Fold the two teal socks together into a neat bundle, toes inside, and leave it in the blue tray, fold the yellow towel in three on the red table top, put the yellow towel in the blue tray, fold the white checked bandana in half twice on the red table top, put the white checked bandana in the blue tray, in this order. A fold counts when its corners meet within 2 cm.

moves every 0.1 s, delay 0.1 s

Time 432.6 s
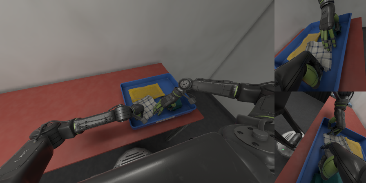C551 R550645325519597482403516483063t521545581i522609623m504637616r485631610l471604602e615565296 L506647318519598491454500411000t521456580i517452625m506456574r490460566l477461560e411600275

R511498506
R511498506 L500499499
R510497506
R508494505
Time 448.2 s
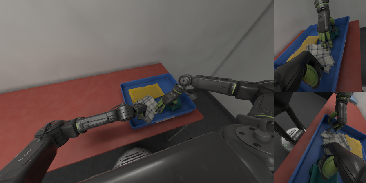C551 R553645329525595484405522479067t521545581i523617619m504637616r485631609l471604602e614565298 L509643317518598491454500411000t521456580i517451625m506456574r490460566l477461560e415601277

L499499499
hold
L500498498500502500500
L502495498501506499500
L503492498502511498500
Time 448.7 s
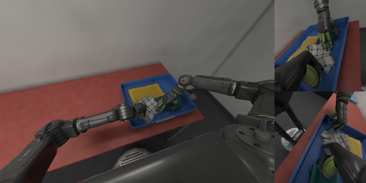C551 R553644329525595484405522479067t521544581i523617619m504637616r485631609l471604602e614565298 L510643317518598490452500412000t521456580i518453624m506456574r490460566l477461560e414600277

L504490498503514497500
L505490498503515497500
L505492497503515497500
L506496496503516496500
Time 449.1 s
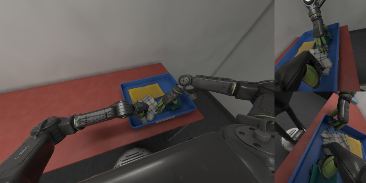C551 R553645329525595484405522479067t521544581i523617619m504637616r485631609l471604602e614565298 L512639316520598491435506425000t521456580i518453624m506456574r490460566l477461560e412596279

L508499495503516496500
L509501495503516496500
L509501495503516495500e502489509
L508503495502514495500
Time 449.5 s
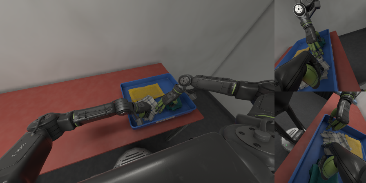C551 R553644329525595484405522479067t521545581i523617619m504637616r485631609l471604602e614565298 L516639315523597490419513443000t521456580i518453624m506456574r490460566l477461560e412592282

L508506496502513496500
L508509496502511497500
Ri500504498 L507512496501508498500
L504511496501505498500
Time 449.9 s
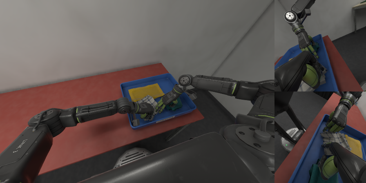C551 R553644329525595484405522479067t521544581i523617619m504637616r485631609l471604602e614565298 L520643313526596488411519459000t521456580i518454624m506456574r490460566l477461560e414590284

L501505498
Ri501503498 L499501499500501500500
Ri501503498
Ri501503498
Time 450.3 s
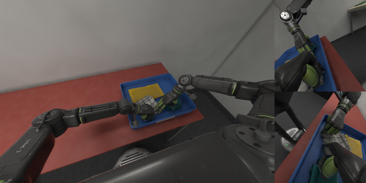C551 R553644329525595484405522479069t521544581i523621617m504637616r485631609l471604602e614565298 L521645313527596487410520463000t521456580i518454624m506456574r490460566l477461560e415591284

hold
Ri500503498 L500500499
R499500499i500503498 L500503499
R499501499i500503498 L500504498
R500500499i500503498 L500503498
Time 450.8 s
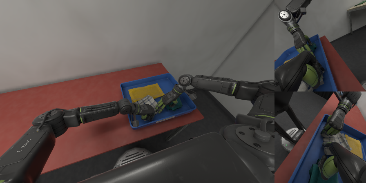C551 R553645329525595484405521479070t521545581i524622616m504637616r485631609l471604602e614565298 L521646313526596487409520463000t521456580i518454624m506456574r490460566l477461560e415592284

Ri500503498 L500502499
Ri500503498 L499501499
R499499499i500503498 L498501498
Ri500503498 L496501498i499498501
